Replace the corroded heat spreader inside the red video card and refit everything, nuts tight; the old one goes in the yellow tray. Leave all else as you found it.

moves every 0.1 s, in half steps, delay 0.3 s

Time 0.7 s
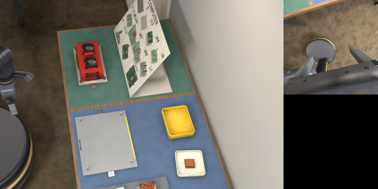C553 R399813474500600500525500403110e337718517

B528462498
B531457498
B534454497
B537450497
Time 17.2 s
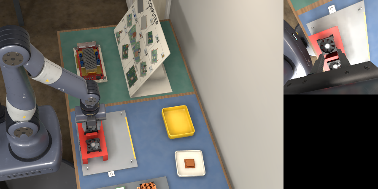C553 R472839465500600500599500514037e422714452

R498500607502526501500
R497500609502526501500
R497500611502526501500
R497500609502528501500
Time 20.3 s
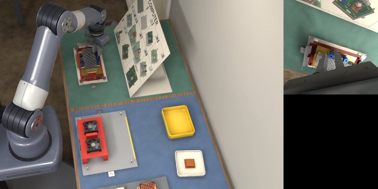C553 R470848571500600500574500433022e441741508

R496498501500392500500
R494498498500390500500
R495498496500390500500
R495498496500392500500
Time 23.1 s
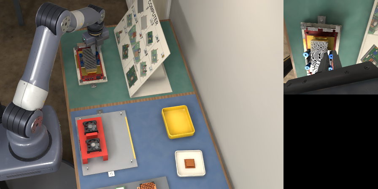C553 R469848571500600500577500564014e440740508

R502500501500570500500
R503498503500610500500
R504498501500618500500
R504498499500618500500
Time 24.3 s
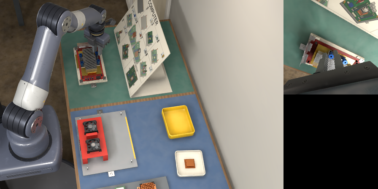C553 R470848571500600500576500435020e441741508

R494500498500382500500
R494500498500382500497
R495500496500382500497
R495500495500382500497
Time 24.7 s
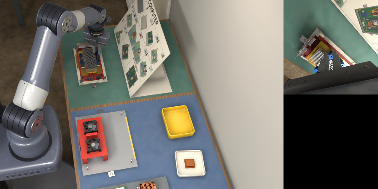C553 R470848571500600500598500479013e440741508

R495500495500382500497
R498500493500382500500
R498500493500398500507
R501500498500478500500
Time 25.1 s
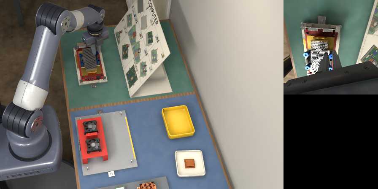C553 R469848571500600500577500563013e440740508

R502498501500564500500
R501498502500604500500
R501498502500612500500
R504498501500614500500
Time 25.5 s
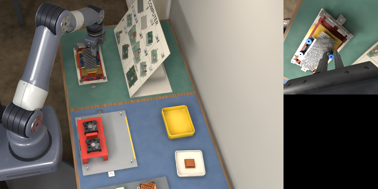C553 R469848570500600500547500588020e440740508

R506498500500612500500
R504500499500610500500
R503500497500612500500
R503498497500612500500
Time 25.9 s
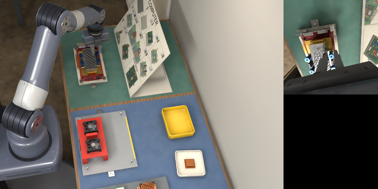C553 R469848571500600500597500524020e440741508

R503498497500604500500
R503498497500564500500
R501498496500524500500
hold
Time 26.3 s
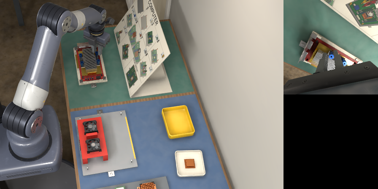C553 R470848571500600500583500444020e441741508

hold
R498500499501452498491
R496500501501406498500
R494498500500390500500
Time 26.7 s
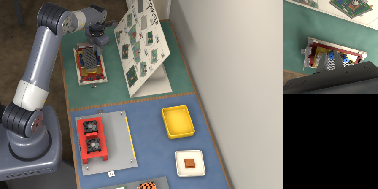C553 R471848571499600500570500429020e441741508

R494498498500388500496
R494498498500388500500
R495498496500388500500
R495498496500388500500
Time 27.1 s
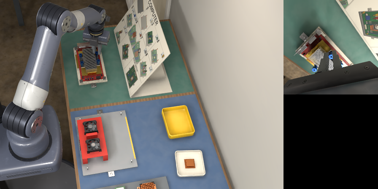C553 R470848571500600500599500487013e440741508

R495498495499388502500
R497498495500390500500
R497498495500404500510
R499498498500486500507
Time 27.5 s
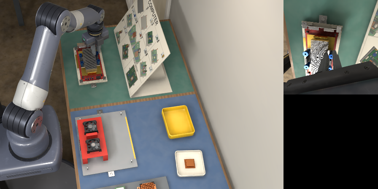C553 R469848571500600500575500566013e440740508

R502498501500572500500
R503498503500610500500
R504500501500618500500
R504500499500618500500
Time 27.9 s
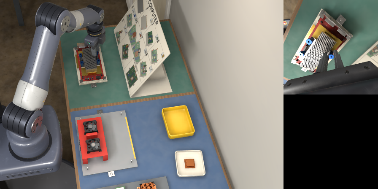C553 R469848570500600500548500588020e440740508

R504498499500618500500
R504498499500618500500
R505498497500618500500
R504498495500618500500
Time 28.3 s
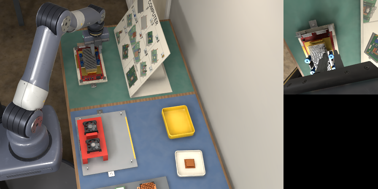C553 R470848571500600500598500518020e440741508

R503498497500600500491
R501500498500520500500
R496500499500432500500
R494500500500388500495
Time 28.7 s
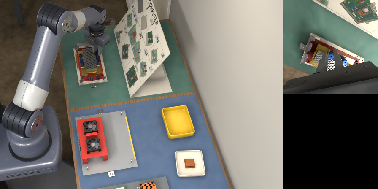C553 R470848571500600500577500436020e441741508

R494500498500382500500
R494500498502382501500
R495500496502382501500
R495500496500382500500
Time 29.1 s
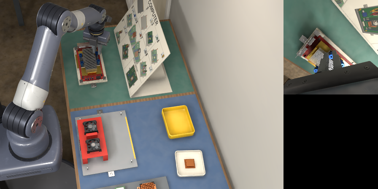C553 R470848571500600500595500469014e440741508

R495500495500382500500
R497500495500382500500
R497500495500398500510
R499500498500482500506
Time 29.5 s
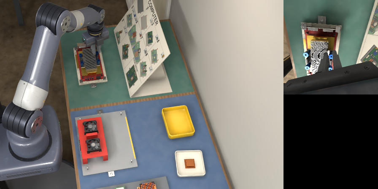C553 R469848571500600500577500564014e440740508

R502498501500570500500
R504498501500610500500
R504498501500618500500
R504498501500620500500
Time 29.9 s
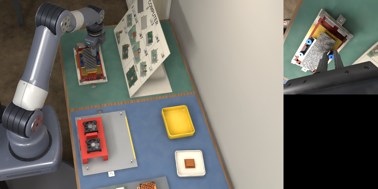C553 R468848570500600500548500588020e440740508

R504498501500618500500
R504498499500616500500
R505498497500616500500
R505500495500618500500
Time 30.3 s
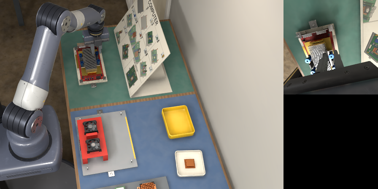C553 R469848571500600500598500517020e440741508

R504500495500602500491
R499498498500520500500
R496498499500430500500
R496498501500390500500
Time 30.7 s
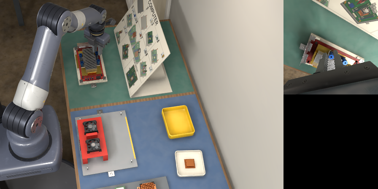C553 R471848571500600500576500436020e441741508

R494498500500384500500
R494498498500382500500
R495498496502382501500
R495498496502382501500
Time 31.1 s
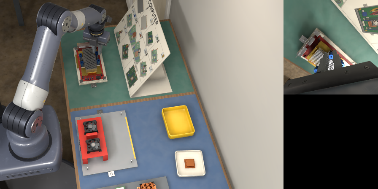C553 R470848571500600500598500479014e441741508

R495498495500382500497
R497498495500382500497
R498498493500396500507
R501500498500478500500
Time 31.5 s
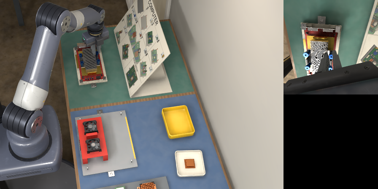C553 R469848571500600500577500563013e440740508

R502500501500566500500
R502498501500604500500
R502498501500612500500
R504498501500612500500
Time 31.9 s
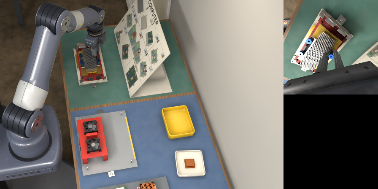C553 R469848570500600500547500588020e440740508

R504498501500612500500
R504498499500610500500
R505500497500612500500
R503500497500612500500
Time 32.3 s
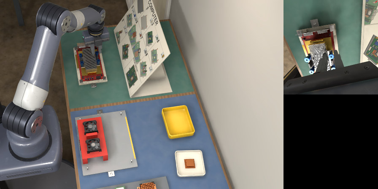C553 R469848571500600500597500524020e440741508

R503498497500604500500
R501498496500564500500
R501498496500524500500
hold
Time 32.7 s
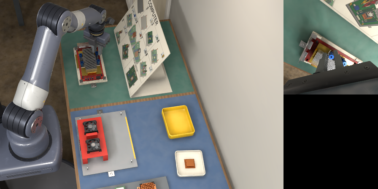C553 R470848571500600500583500444020e441741508

hold
R496498499500452500491
R496500501500404500500
R496500501500390500500
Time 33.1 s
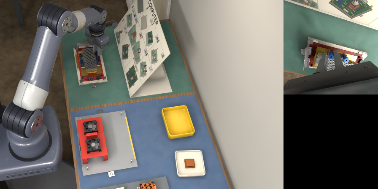C553 R471848571500600500570500429020e441741508

R496500501500390500496
R494500498500388500500
R494500498502388501500
R495500496502388501500
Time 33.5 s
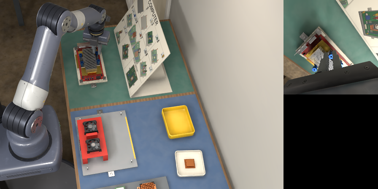C553 R470848571500600500599500487013e440741508

R495500496500388500500
R497500495500388500500
R497500495500404500510
R499500498502486501507
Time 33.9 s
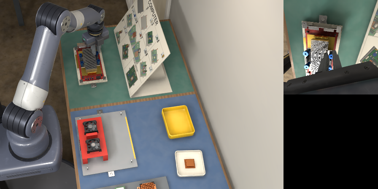C553 R469848571500600500575500566013e440740508

R502498501502572501500
R504498501500610500500
R504498501500616500500
R504498501500620500500
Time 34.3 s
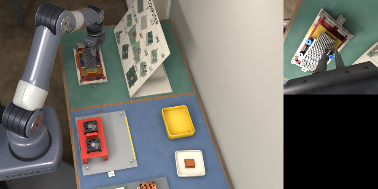C553 R469849570500600500548500588020e440740508

R504498499500618500500
R504500499500616500500
R503498497500618500500
R504498495500618500500
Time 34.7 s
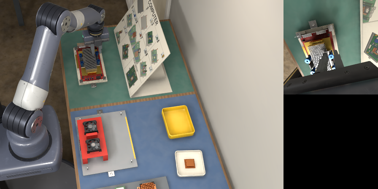C553 R470848571500600500598500518020e440740508

R504498495500602500491
R501498498500518500500
R496498501500430500500
R496498501500390500495
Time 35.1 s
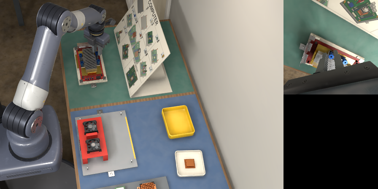C553 R471848571500600500576500435020e441741508

R494498500502382501500
R494498498502382501500
R494500498500382500500
R495500496500382500500
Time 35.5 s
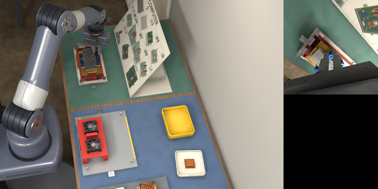C553 R470848571500600500598500479014e440741508

R495500496500382500500
R497500495500382500500
R497500495500396500510
R499500498500480500506
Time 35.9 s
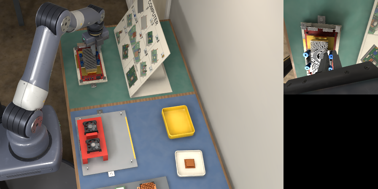C553 R469848571500600500584500554014e440740508

R502500501500570500500
R504498501500610500500
R504498501500618500500
R504498501500620500500
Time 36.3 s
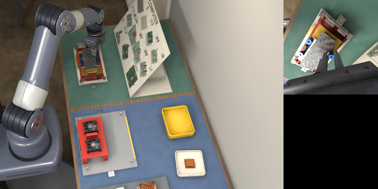C553 R469849570500600500548500588020e440740508

R504498499500620500500
R502498499500618500500
R503498497500616500500
R505498495500618500500
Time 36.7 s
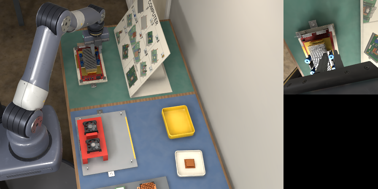C553 R470848571500600500598500517020e440741508

R504498495500602500491
R501500498500520500500
R496500501500430500500
R496500501502390501500
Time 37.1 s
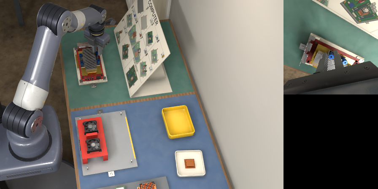C553 R471848571500600500577500436020e441741508

R494500500502380501500
R494500498500382500497
R494500498500382500497
R495500496500382500497
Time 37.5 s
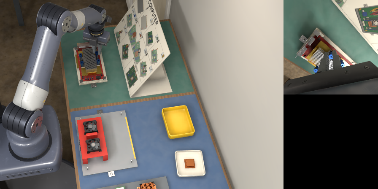C553 R470848571500600500598500479013e441741508

R495500496502382501497
R495500495502382501497
R497500495500398500510
R499500498500478500507
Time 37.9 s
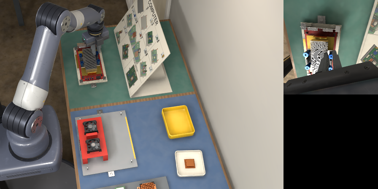C553 R469848571500600500577500564013e440740508

R500500500500564500500
R502498501500604500500
R504498501500612500500
R504498501500610500500
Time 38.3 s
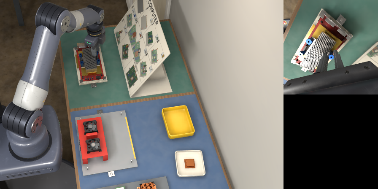C553 R469849570500600500547500588020e440740508

R504498501500612500500
R504498499500612500500
R505498497500612500500
R505498497500612500500
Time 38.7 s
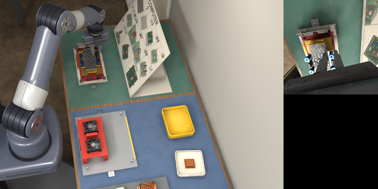C553 R469848571500600500597500524020e440741508

R503500497501604498500
R501500496501564498500
R501498498500522500500
R501498498
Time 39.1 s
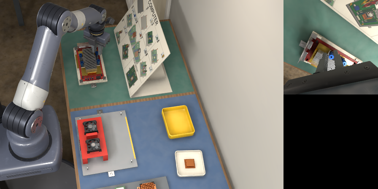C553 R470848571500600500583500444020e441741508

hold
R499498498500492500491
R498498499502454501500
R496498499502412501500
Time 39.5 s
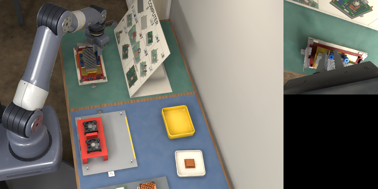C553 R471848571500600500570500429020e441741508

R494498498500390500495
R494498498500388500500
R494498498500388500500
R495498496500388500500
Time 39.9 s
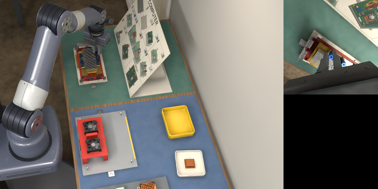C553 R470848571500600501594500467014e441741508

R495498495500388500500
R495498495500390500500
R497498495500388500500
R497498495500404500510
